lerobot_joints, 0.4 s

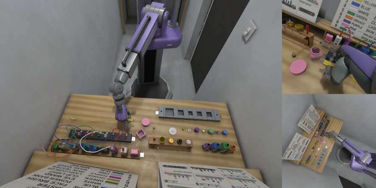R joints 30 77 113 35 -49 -28, 680 -230 75, 7 32 -94, 98 -20 0, 0, tips 18 34 104, 18 61 105, 7 32 70, -8 29 64, -17 31 56. Torso joints 692. Base. Camera 1024 -173 891, -55 3 -83, 9 100 -2
{"j1.pos": 29.6, "j2.pos": 77.1, "j3.pos": 113.3, "j4.pos": 35.1, "j5.pos": -49.5, "j6.pos": -28.3, "grip.pos": 0, "thumb_x.pos": 17.8, "thumb_y.pos": 34.0, "thumb_z.pos": 104.2, "index_x.pos": 18.4, "index_y.pos": 61.2, "index_z.pos": 104.5, "middle_x.pos": 6.9, "middle_y.pos": 32.4, "middle_z.pos": 70.3, "ring_x.pos": -7.6, "ring_y.pos": 28.7, "ring_z.pos": 64.1, "little_x.pos": -16.5, "little_y.pos": 31.2, "little_z.pos": 56.1, "t1.pos": 692.0, "forward.pos": 0.0, "left.pos": 0.0, "turn_left.pos": 0.0}

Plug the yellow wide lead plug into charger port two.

{"j1.pos": 17.5, "j2.pos": 86.7, "j3.pos": 42.3, "j4.pos": 1.8, "j5.pos": -49.1, "j6.pos": -8.5, "grip.pos": 0, "thumb_x.pos": 18.8, "thumb_y.pos": 43.0, "thumb_z.pos": 99.1, "index_x.pos": 20.5, "index_y.pos": 51.1, "index_z.pos": 98.6, "middle_x.pos": 6.9, "middle_y.pos": 32.6, "middle_z.pos": 70.2, "ring_x.pos": -7.8, "ring_y.pos": 29.3, "ring_z.pos": 62.6, "little_x.pos": -16.6, "little_y.pos": 31.3, "little_z.pos": 56.4, "t1.pos": 692.0, "forward.pos": 0.0, "left.pos": 0.0, "turn_left.pos": 0.0}
